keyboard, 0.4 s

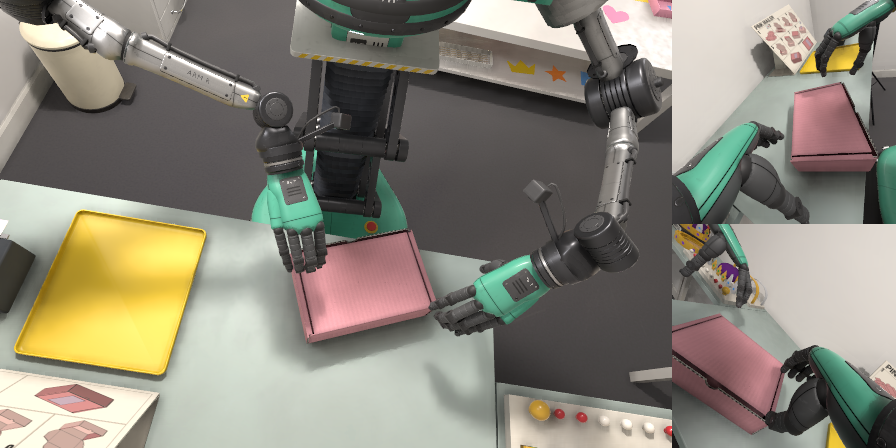R 19 636 256, 9 96 -28, 30 -29 -91, 60, tips 15 9 125, 21 85 126, 4 84 125, -12 85 122, -28 87 110. L 275 638 190, -16 96 20, 79 0 62, 96, tips 15 12 123, 21 -105 125, 4 -106 125, -13 -107 122, -28 -105 102. Base. Camera 1524, 9 90 42, 99 -10 0

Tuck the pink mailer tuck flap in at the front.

R> a45 r4 s4 k6 e1 l2 L> d16 r6 w24 k4 e3 l3
